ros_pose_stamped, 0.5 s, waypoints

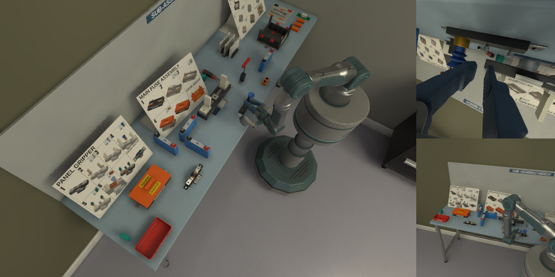R 366 327 65, 97 -12 -23, 13 99 1, 18. Base. Camera -131 1174 1334, 32 -35 -88, -66 -75 6
pose: {position: {x: 0.3655, y: 0.3267, z: 0.0647}, orientation: {x: 0.054, y: 0.783, z: -0.034, w: 0.619}}
gripper: {position: 0.0180}
base: {forward: 0.0000, left: 0.0000, turn_left: 0.000}

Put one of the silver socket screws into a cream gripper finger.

pose: {position: {x: 0.3804, y: 0.3219, z: 0.0353}, orientation: {x: 0.045, y: 0.781, z: -0.038, w: 0.622}}
base: {forward: 0.0000, left: -0.0001, turn_left: 0.000}
